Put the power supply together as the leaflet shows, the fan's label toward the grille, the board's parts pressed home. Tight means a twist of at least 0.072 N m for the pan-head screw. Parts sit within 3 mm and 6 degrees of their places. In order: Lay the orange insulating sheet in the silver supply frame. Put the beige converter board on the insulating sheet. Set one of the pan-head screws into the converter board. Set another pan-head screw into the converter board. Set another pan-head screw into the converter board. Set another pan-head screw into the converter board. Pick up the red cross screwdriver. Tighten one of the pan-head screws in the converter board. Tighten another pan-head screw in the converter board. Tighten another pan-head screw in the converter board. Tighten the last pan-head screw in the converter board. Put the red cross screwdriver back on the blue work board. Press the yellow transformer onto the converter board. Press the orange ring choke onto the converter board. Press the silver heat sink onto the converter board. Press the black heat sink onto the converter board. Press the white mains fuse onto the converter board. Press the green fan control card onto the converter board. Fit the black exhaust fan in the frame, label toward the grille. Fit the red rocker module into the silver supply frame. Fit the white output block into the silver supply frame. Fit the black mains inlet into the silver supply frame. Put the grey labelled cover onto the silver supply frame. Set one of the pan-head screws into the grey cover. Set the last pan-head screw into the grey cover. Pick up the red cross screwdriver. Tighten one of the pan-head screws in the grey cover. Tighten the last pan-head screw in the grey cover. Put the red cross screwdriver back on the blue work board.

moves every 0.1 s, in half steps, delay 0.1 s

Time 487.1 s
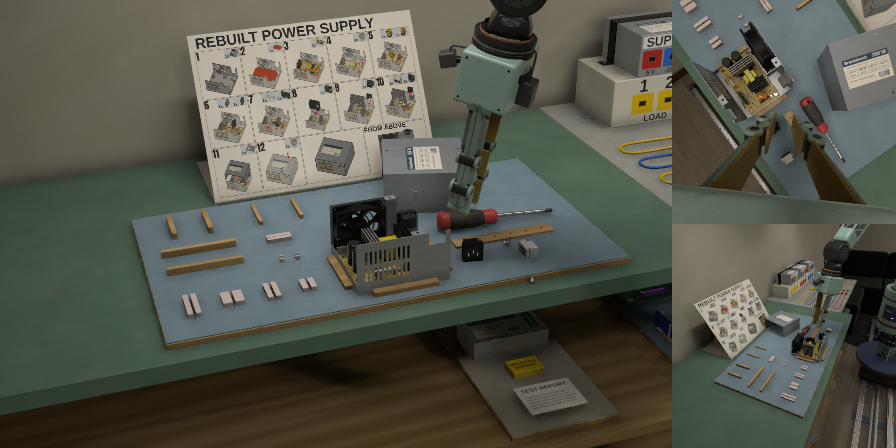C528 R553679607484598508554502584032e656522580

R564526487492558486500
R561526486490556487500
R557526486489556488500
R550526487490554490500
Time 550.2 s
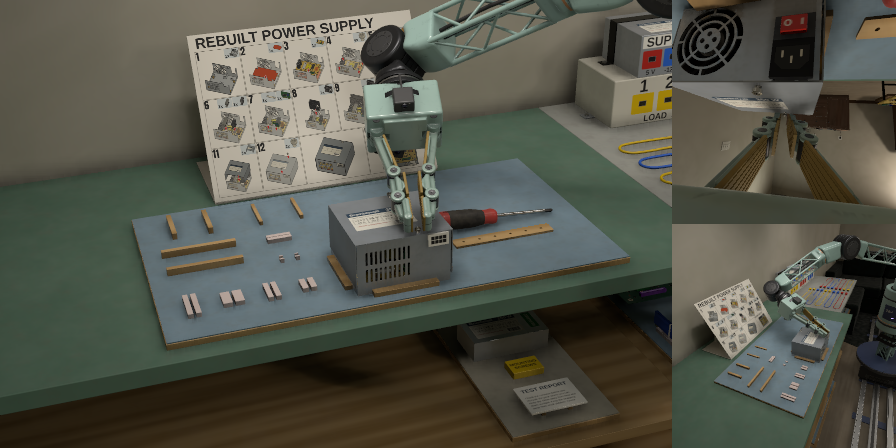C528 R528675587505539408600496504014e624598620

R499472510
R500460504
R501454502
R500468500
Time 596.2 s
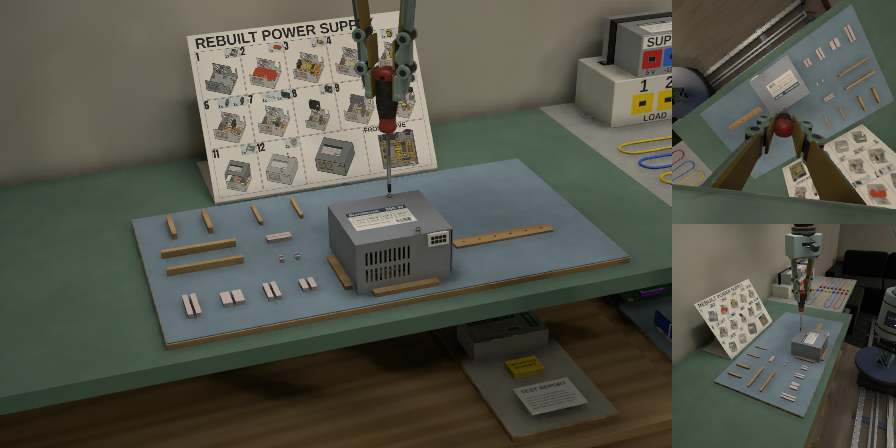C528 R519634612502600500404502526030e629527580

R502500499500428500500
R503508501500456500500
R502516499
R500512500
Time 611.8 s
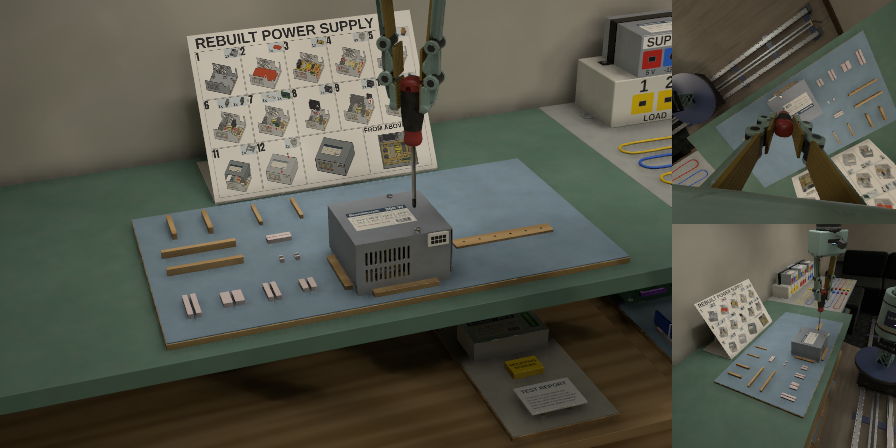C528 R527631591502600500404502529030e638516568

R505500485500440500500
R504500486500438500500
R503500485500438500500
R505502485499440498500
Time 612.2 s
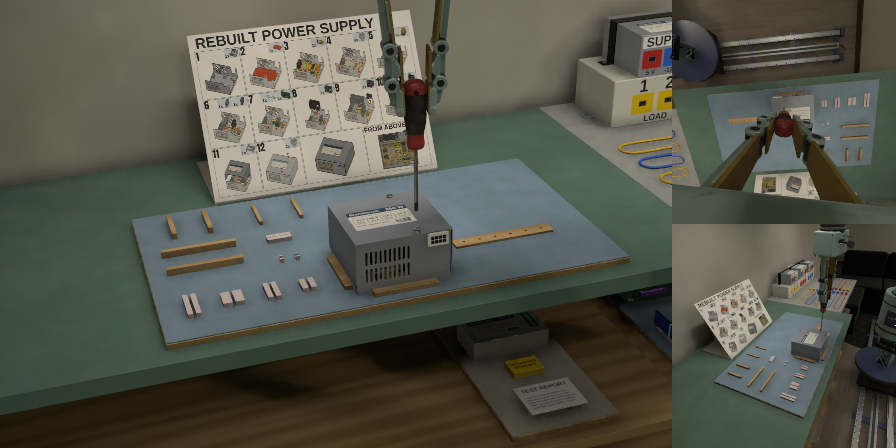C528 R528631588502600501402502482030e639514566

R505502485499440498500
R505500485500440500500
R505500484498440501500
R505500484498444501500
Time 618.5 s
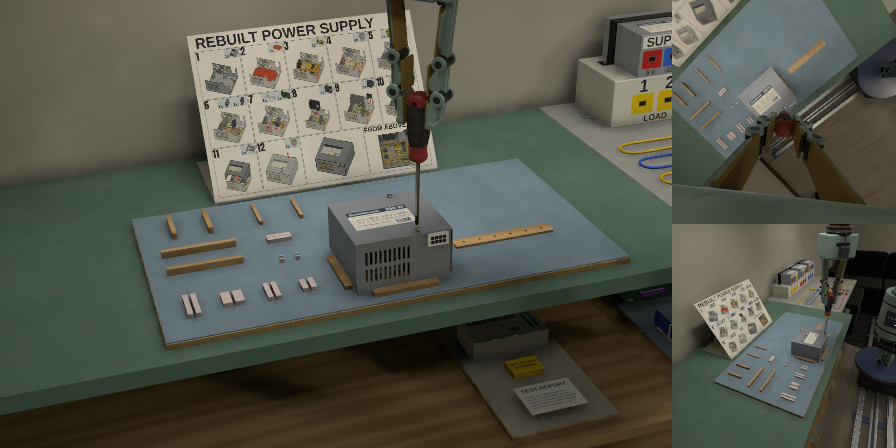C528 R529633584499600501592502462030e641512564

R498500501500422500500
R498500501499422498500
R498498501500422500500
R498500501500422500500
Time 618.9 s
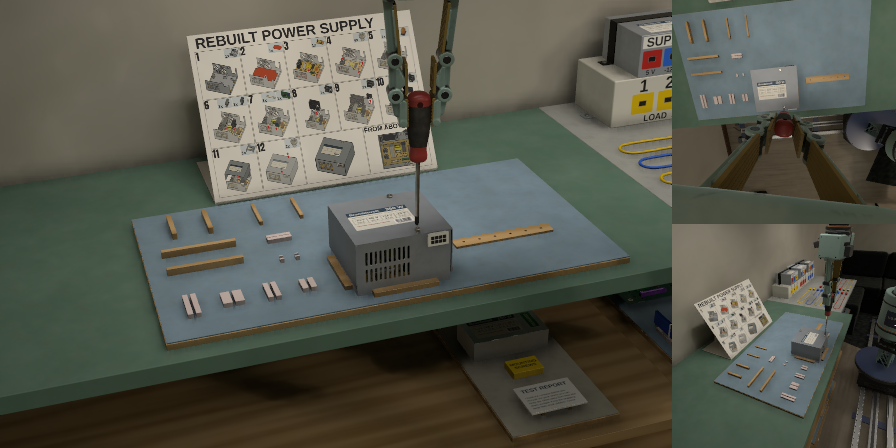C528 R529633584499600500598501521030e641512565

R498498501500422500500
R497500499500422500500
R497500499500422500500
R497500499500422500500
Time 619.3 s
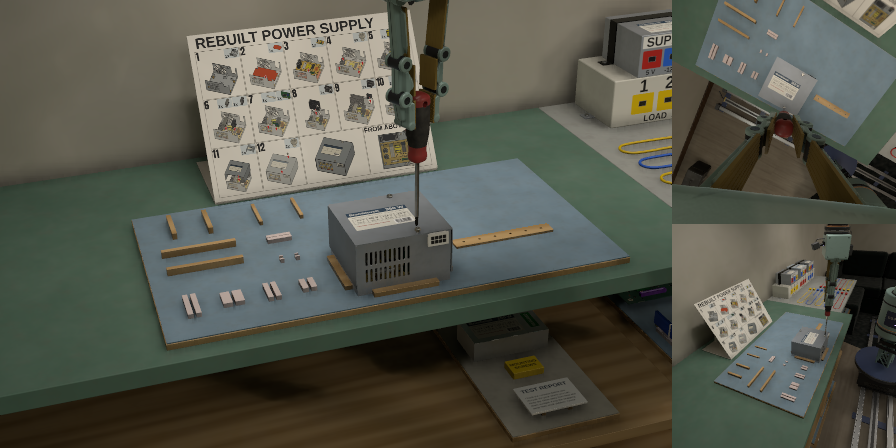C528 R528633584499600499569501573030e640513565

R497500499500422500500
R499500498500420500500
R499500498502420499500
R499500498502422499500
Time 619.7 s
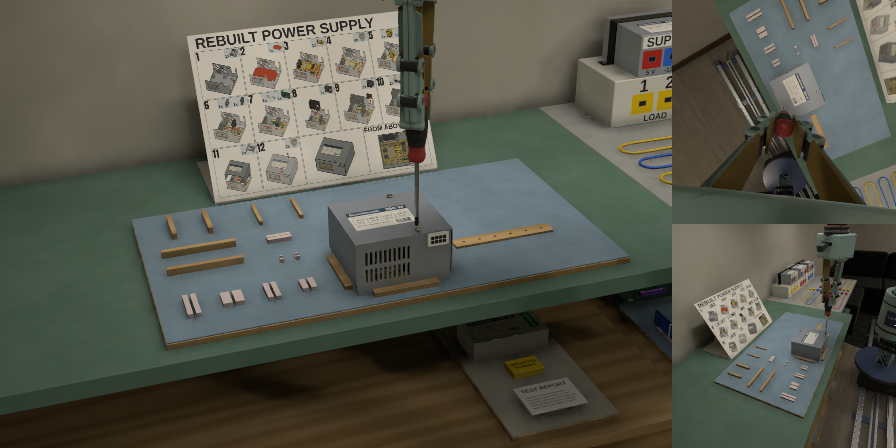C528 R528633584499600499515501599030e640514565

R499500498500422500500
R499500498500420500500
R499500498500418500500
R501500497500420500500
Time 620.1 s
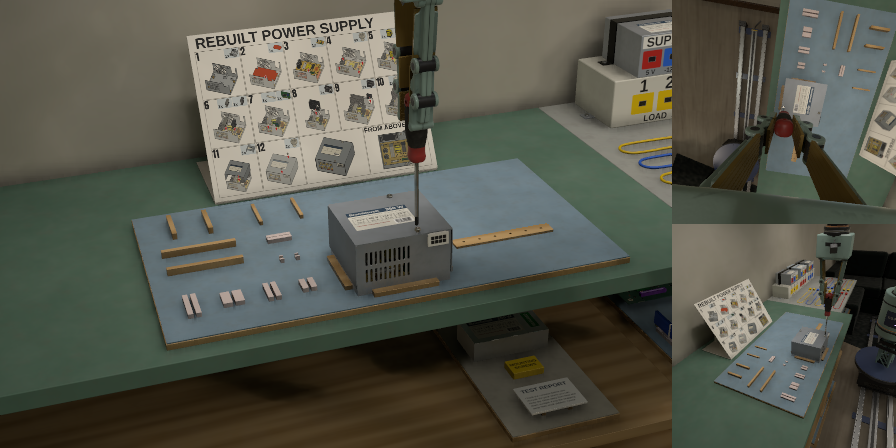C528 R528633583500600499455501589030e639514565

R501500497500420500500
R501500497500418500500
R501500497500418500500
R502498499500418500500
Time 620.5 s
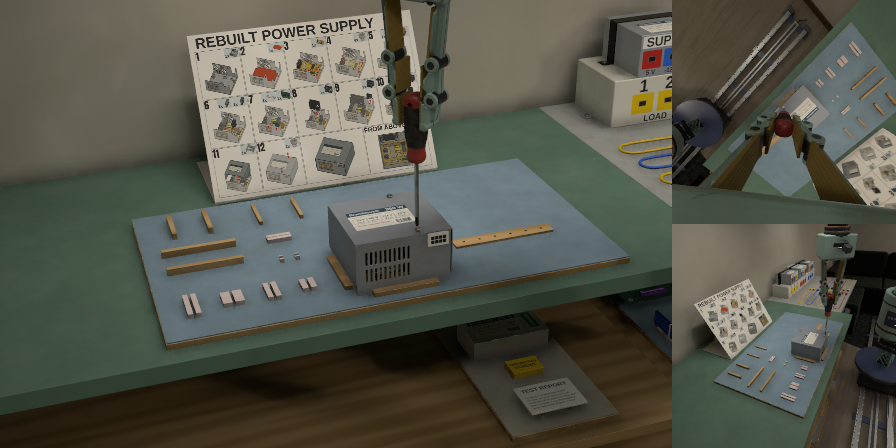C528 R528633583501600499411501546030e639514565

R502498499500418500500
R503500498502420499500
R503500498502420499500
R502502499500426500500
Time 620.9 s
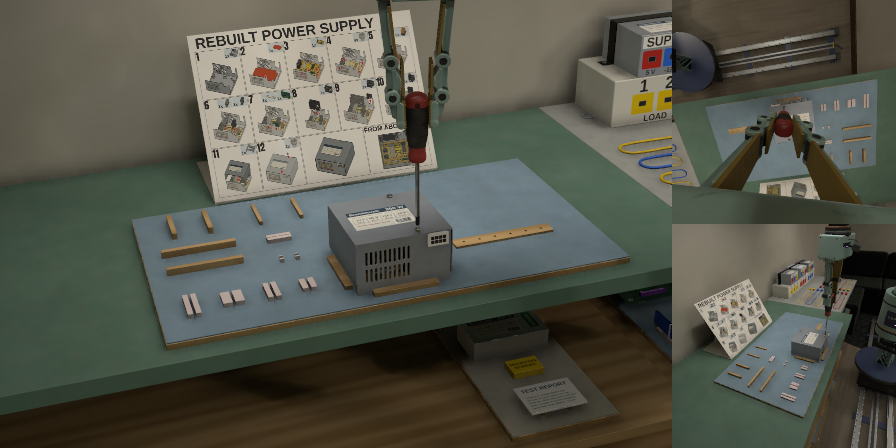C528 R528633582501600501401501485030e639514564

R500508500499456498500
R500516500
R500512500500498500500
hold
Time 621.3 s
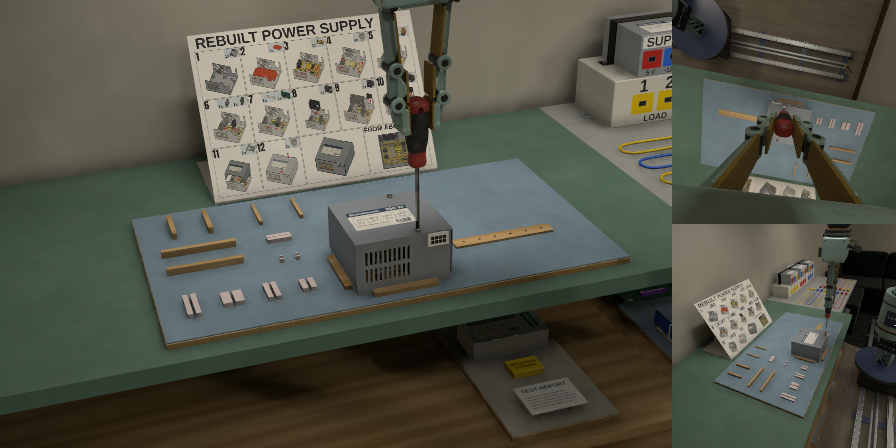C528 R528635582501600500406501465030e638514564

hold
hold
R498504501500536500500
R498504501500572500500
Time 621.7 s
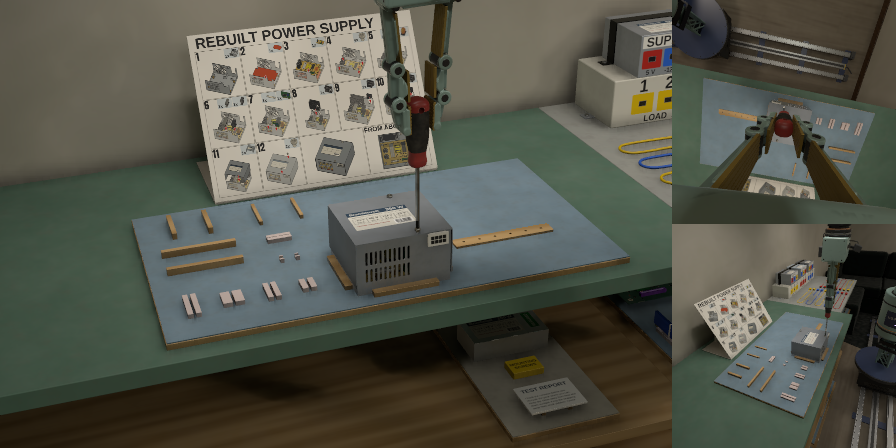C528 R528635582501600500403501475030e639514564

R498504501500584500500
R498504501500582500500
R498504501500582500500
R497504502500582500500
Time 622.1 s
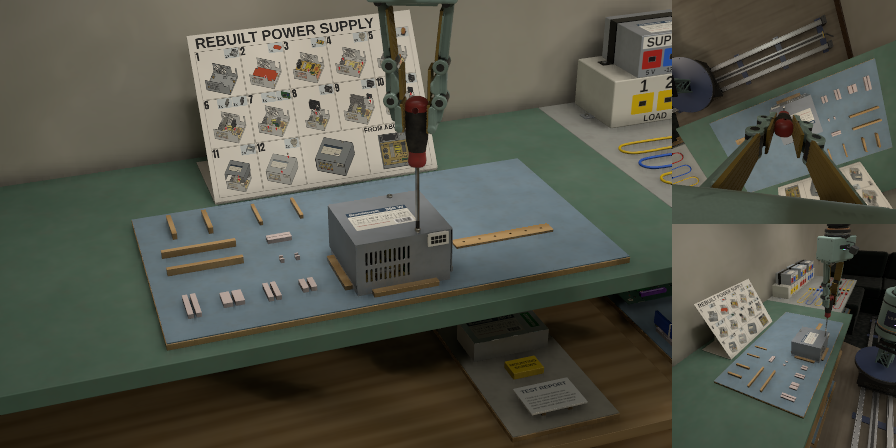C528 R528635583501600500407501536030e638515565

R498504504500582500500
R499504503500582500500
R499504503501580502500
R499504503501582502500
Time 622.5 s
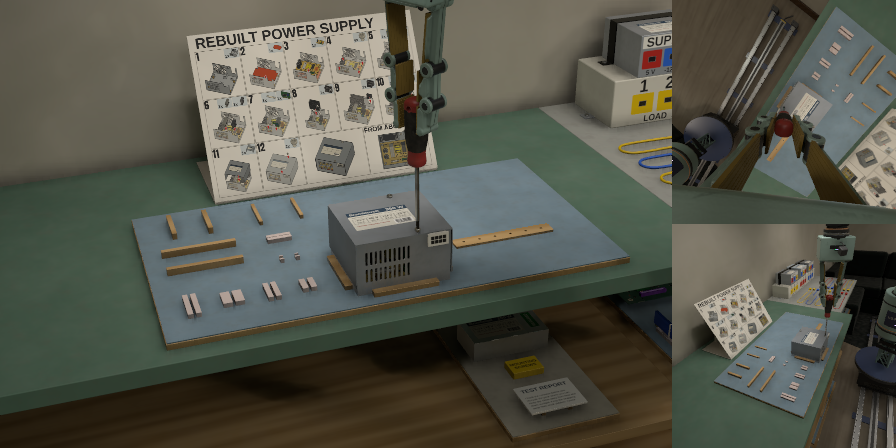C528 R528635583501600499445501583030e638515565

R499504503500582500500
R500504504500582500500
R500504504501582502500
R502504503501582502500
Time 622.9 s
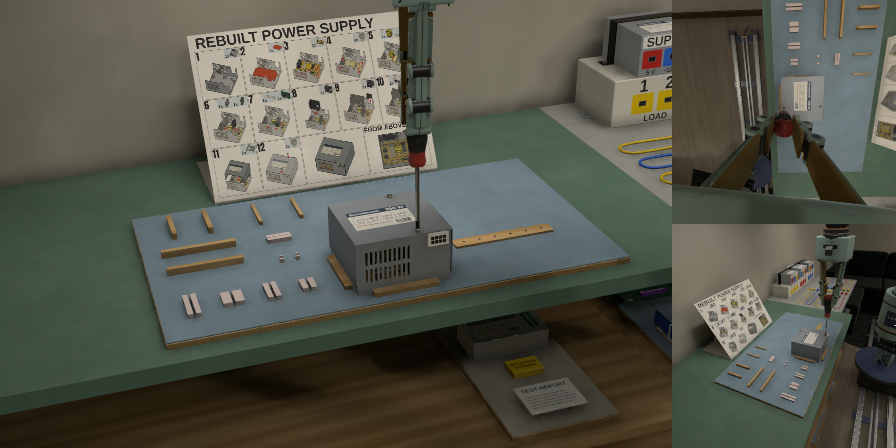C528 R528635584500600499503501600030e639514565

R499504503500582500500
R499504503500582500500
R501504502501580502500
R503504501501580502500
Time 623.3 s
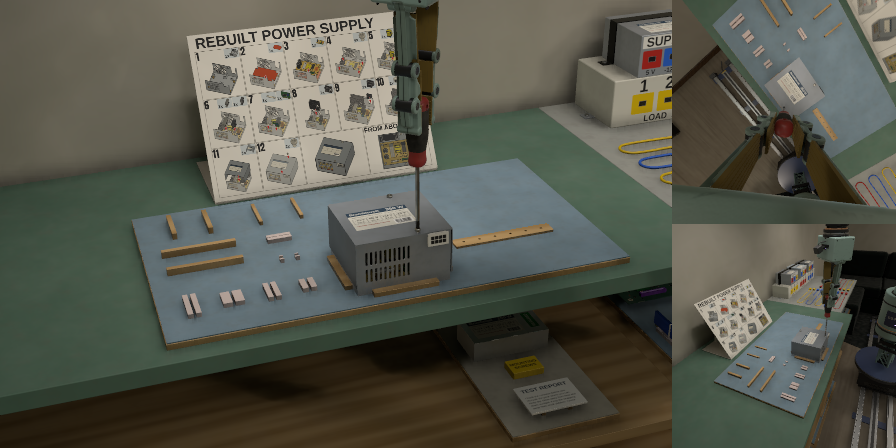C528 R528635584499600499560501580030e639514565

R501504502501582502500
R499504503500582500500
R501504502500582500500
R501504502501582502500
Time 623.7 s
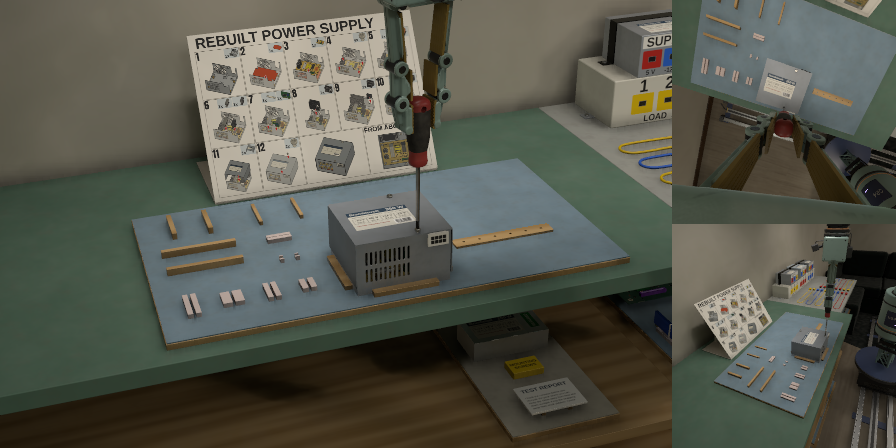C528 R529635584499600500595501531030e640513565

R503504501503582501500
R503504501503580501500
R501504502500580500500
R501504502500582500500
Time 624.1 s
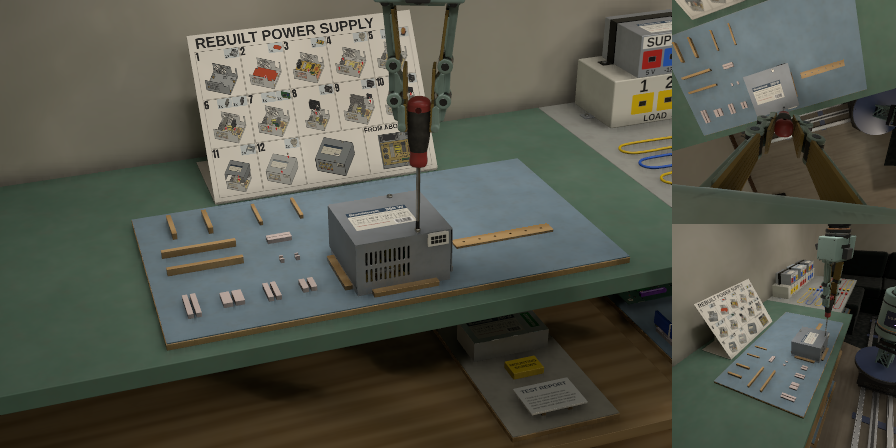C528 R529635584499600500596501472030e640513565

R500504500502582499500
R501504497503582501500
R502504499503582501500
R500504500500582500500
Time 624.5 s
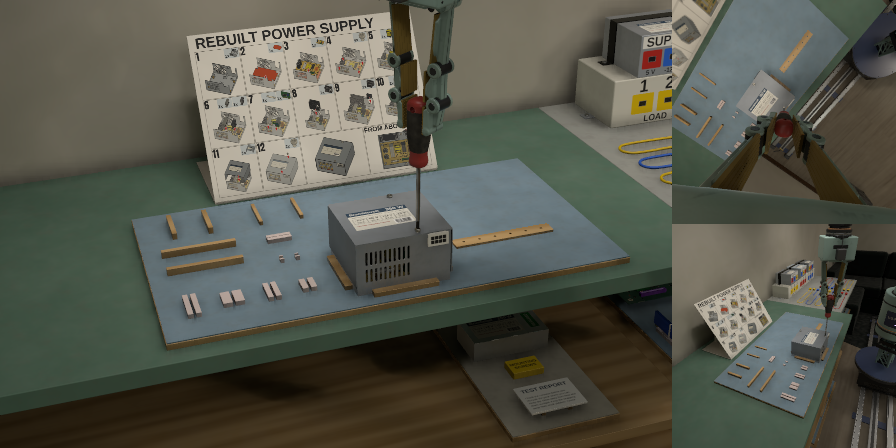C528 R529635583499600501562501422030e640513564

R500502500500568500500
R500494500502536499500
R500488500503500501500
R501488502502458499500
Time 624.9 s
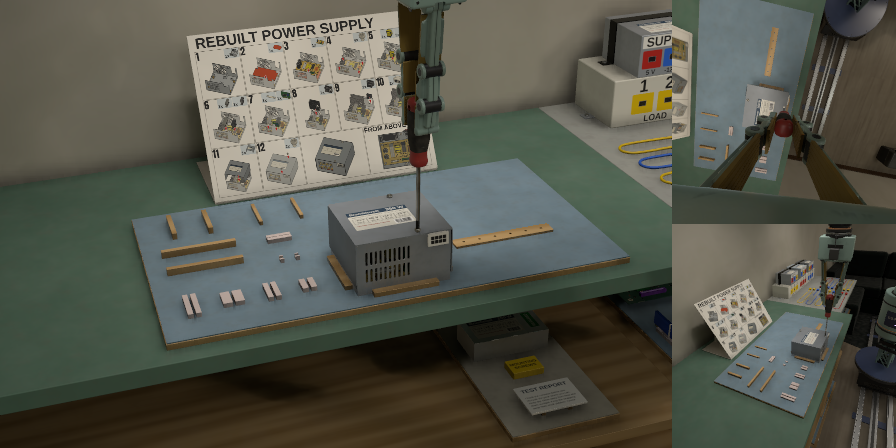C528 R529634583500600501538501407030e640513564

R501494502500430500500
R499500503500422500500
R499500503500422500500
R499500503500422500500
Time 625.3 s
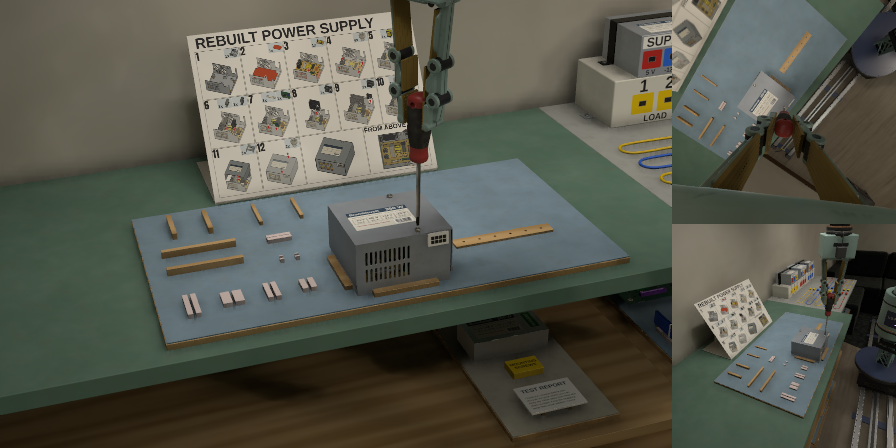C528 R529633584499600501582501442030e641512564

R499498503500422500500
R498498501500422500500
R498500501500422500500
R497500502500422500500
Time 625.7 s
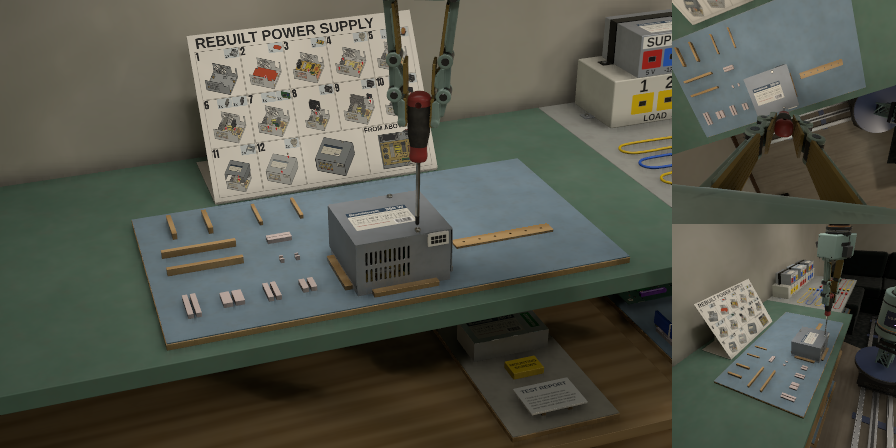C528 R529633584499600501600501499030e641512565

R497500502500422500500
R497500499500422500500
R497500499500422500500
R498498501500422500500
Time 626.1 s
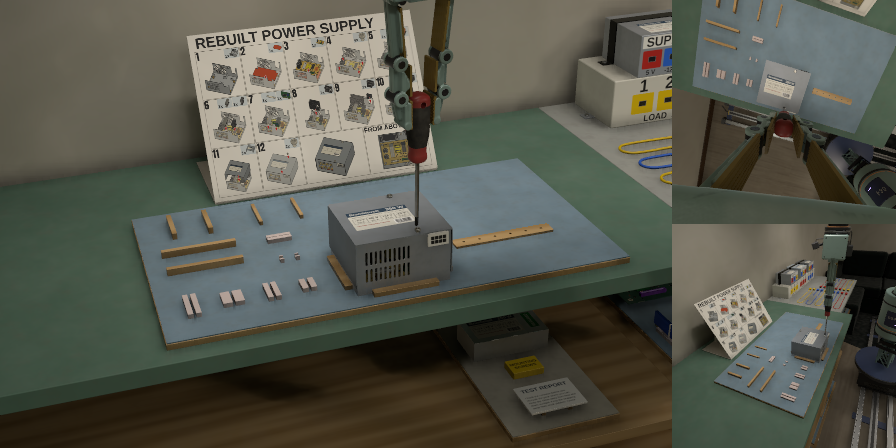C528 R528633584498600500583501556030e641513565

R498500501500422500500
R499500498500422500500
R499500498502422499500
R499498498502422499500
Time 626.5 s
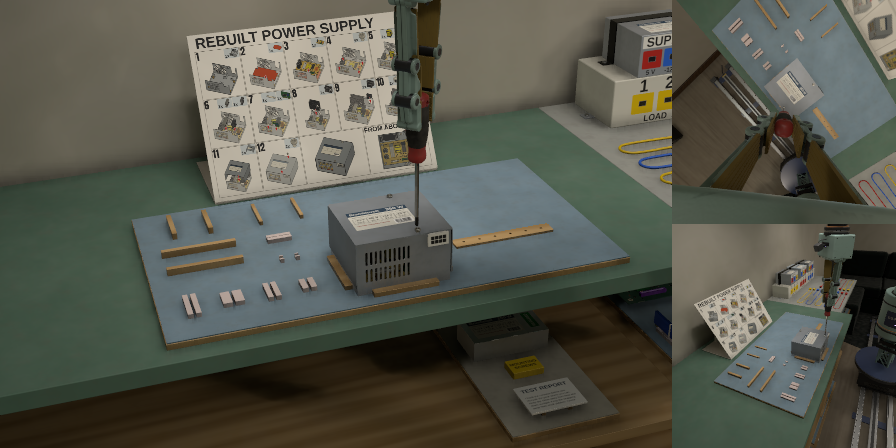C528 R528633584499600499537501593030e640513565

R497500499500420500500
R499500498500420500500
R499500498500422500500
R499500498500422500500
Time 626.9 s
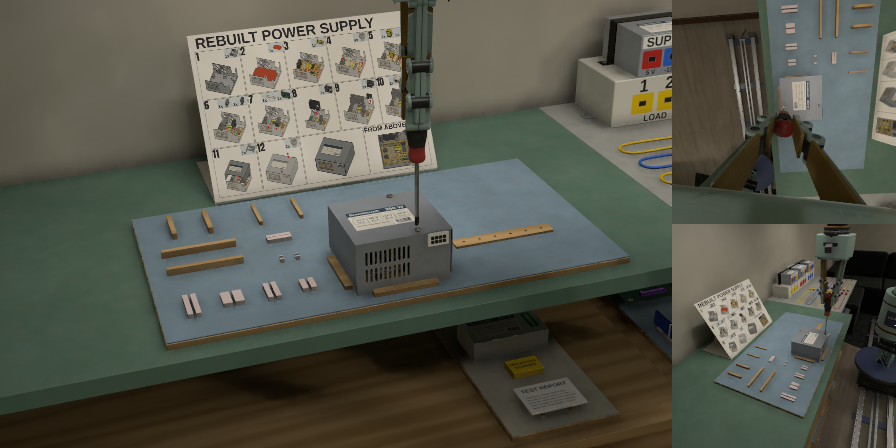C528 R528633584499600499477501597030e639514565

R499500498500422500500
R501500497500420500500
R501500497500418500500
R501500497502418499500
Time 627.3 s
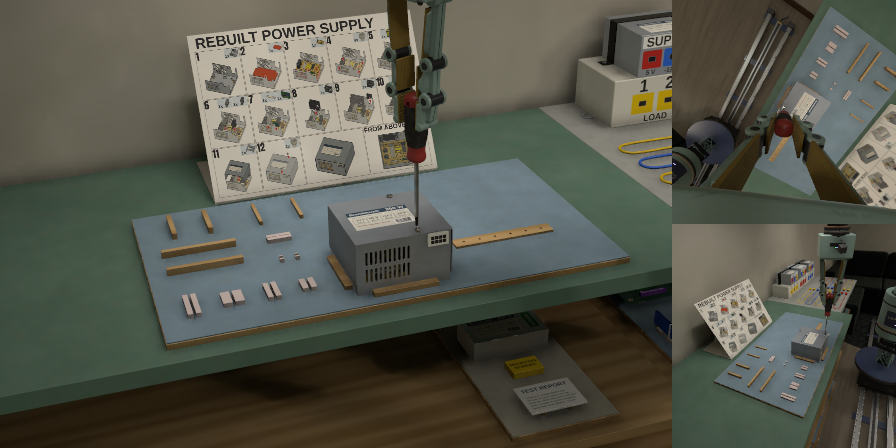C528 R528633583500600499425501566030e639514565

R501500497502420499500
R502500496500420500500
R502500499499418498500
R502498499499418498500
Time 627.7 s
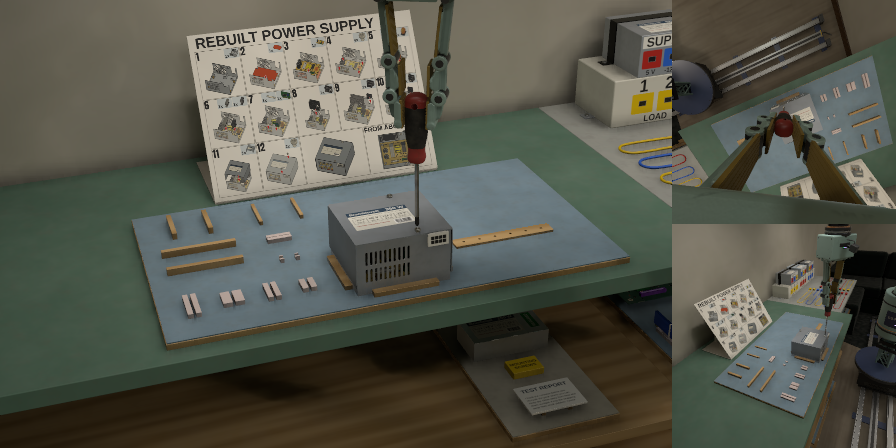C528 R528633583501600500400501509030e639514565

R502500499500420500500
R502506499500448500500
R502514499500480500500
R500514500
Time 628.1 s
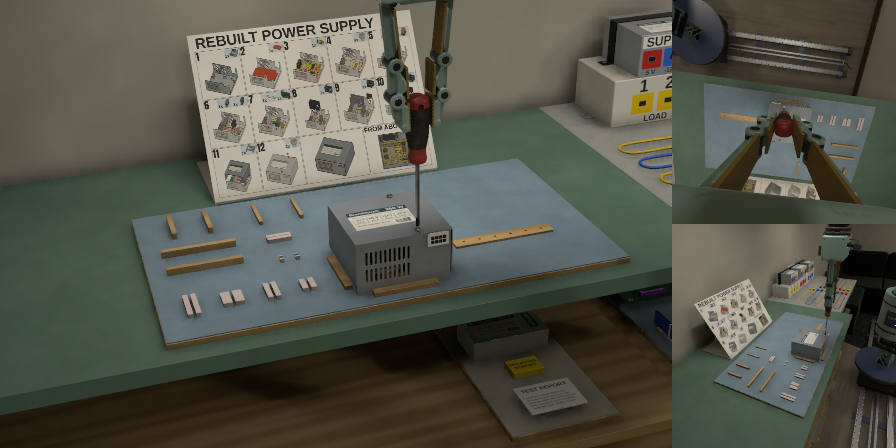C528 R528635582501600500405501470030e638514564

hold
R500504500
hold
R500504500500502500500
R498504501500528500500
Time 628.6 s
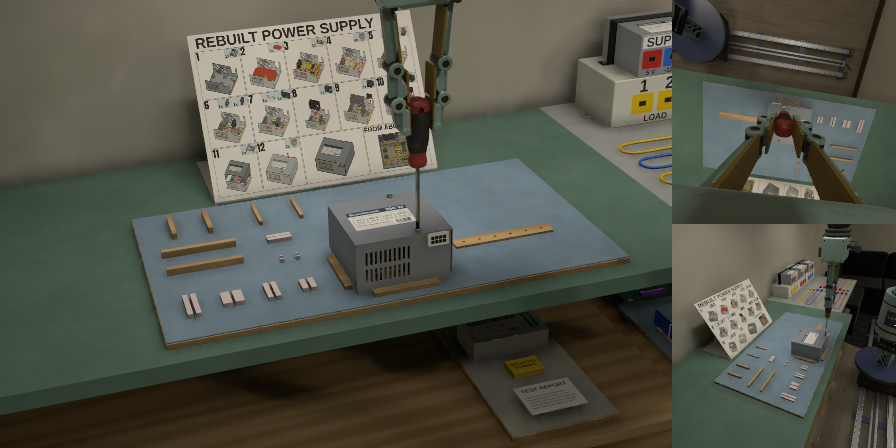C528 R528635582501600500405501470030e639514564

R498504501500560500500
R498504501500578500500
R498504501500582500500
R498504501500582500500
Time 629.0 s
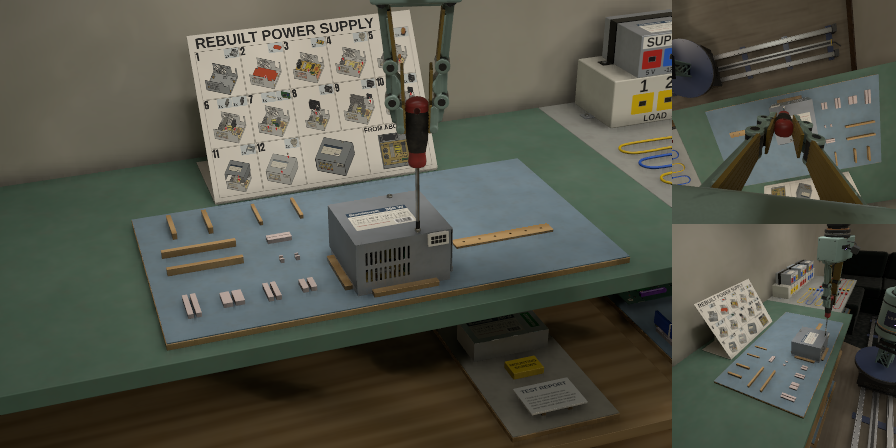C528 R528635583501600500402501522030e638515565

R497504502500580500500
R499504503500580500500
R499504503500582500500
R499504503501582502500
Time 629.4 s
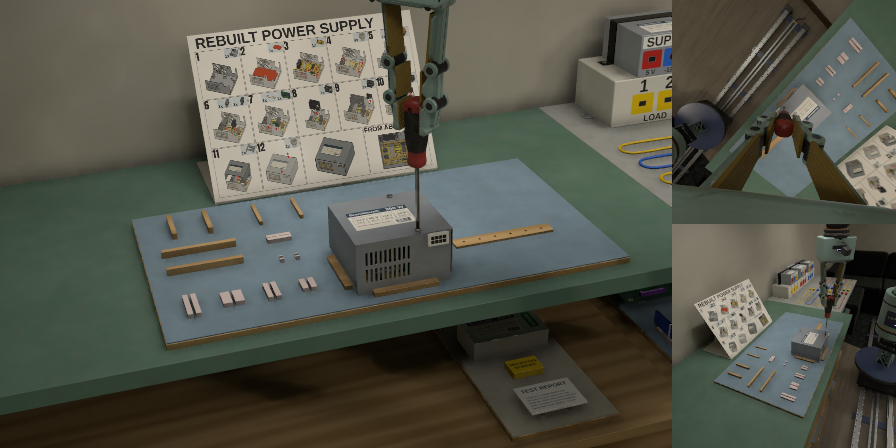C528 R528635583501600499432501573030e638515565

R499504503501582502500
R499504503500582500500
R500504504500580500500
R500504504501580502500
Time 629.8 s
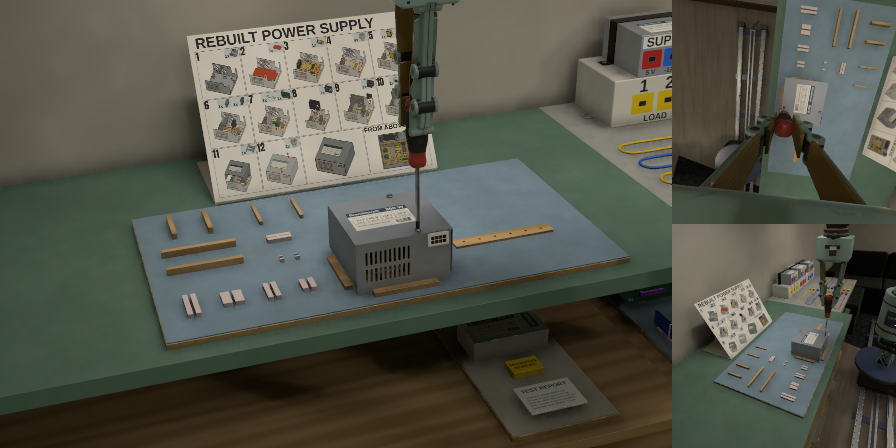C528 R528635583500600499486501599030e639514565

R500504504501582502500
R499504503500582500500
R499504503500582500500
R501504502501580502500
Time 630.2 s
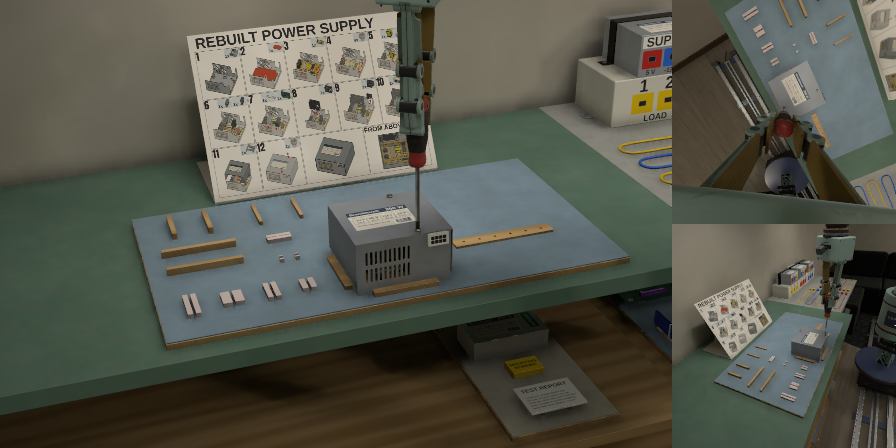C528 R528635584500600499546501589030e639514565

R502504503501580502500
R501504502501582502500
R501504502501582502500
R501504502503582501500
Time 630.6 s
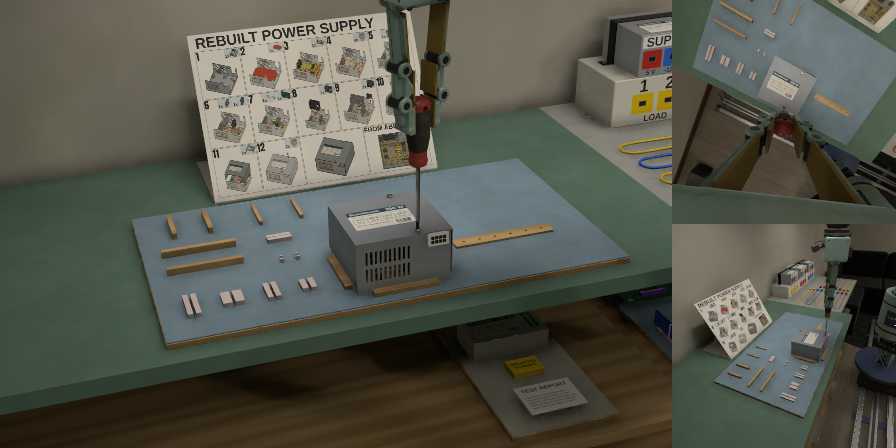C528 R529635584499600500589501546030e640513565

R501504502500582500500
R501504502501580502500
R503504501503580501500
R502504499503582501500
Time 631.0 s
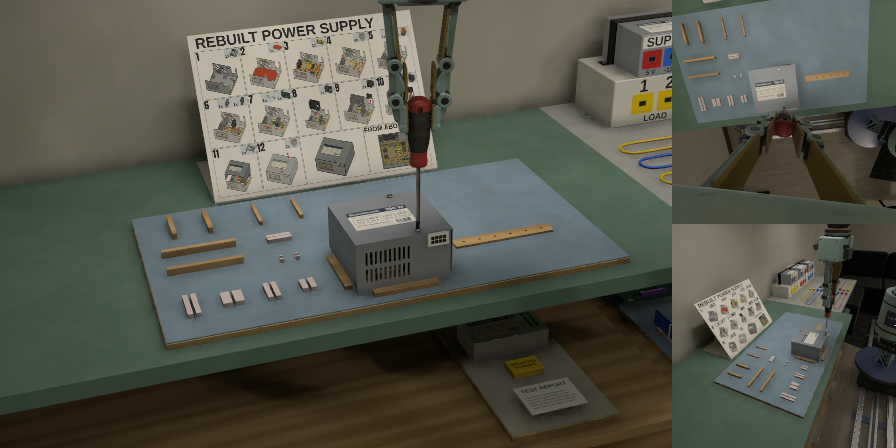C528 R529635584499600501599501487030e640513565

R501504502500582500500
R501504502500580500500
R500504500502580499500
R501504497502582499500
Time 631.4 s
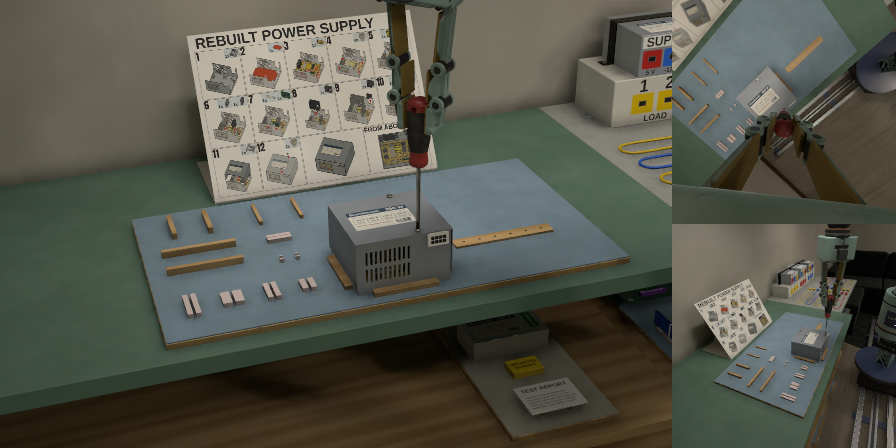C528 R529635584500600501574501432030e640513565

R502504499503582501500
R500502500500576500500
R500496500502548499500
R500488500502512499500
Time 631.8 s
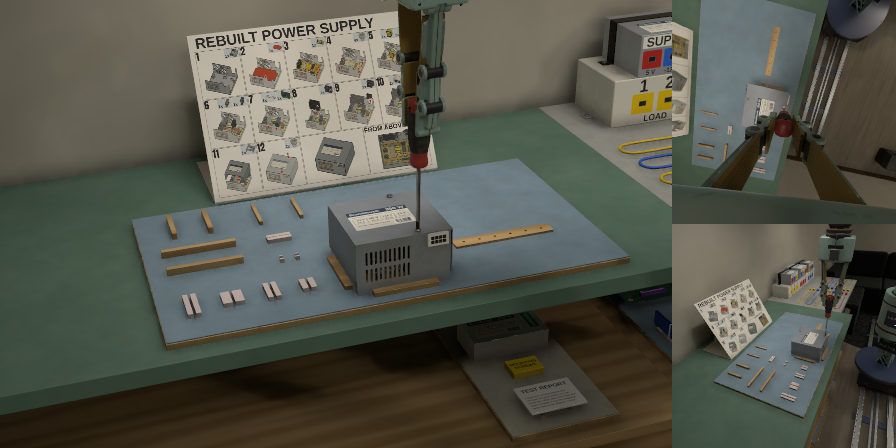C528 R529635583500600501531501405030e640513564

R501488502503468501500
R499492503500436500500
R499500503500424500500
R501498502500422500500
